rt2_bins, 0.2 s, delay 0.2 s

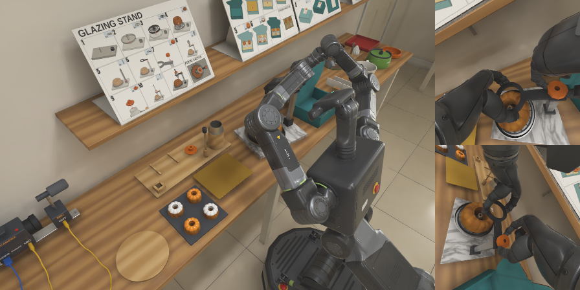R 460 -286 254, 8 -5 -100, 72 69 3, 14, tips 21 26 124, 21 65 126, 6 45 63, -11 43 56, -22 41 51. L 483 -182 233, 2 -23 -97, -100 -8 0, 73, tips 15 -4 125, 24 -92 125, 6 -93 125, -10 -42 56, -22 -42 51. Base. Camera -46 829 987, 48 -54 -69, -75 -67 0

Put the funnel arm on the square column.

0 128 128 128 128 128 128 211 127 124 129 129 134 129 128 128 128 128 128 128 128 128 128 128 128 128 128 128 128 100 128 128 128 128 128 128 128 128 128 128 128 128 128 128 128 128 128 128
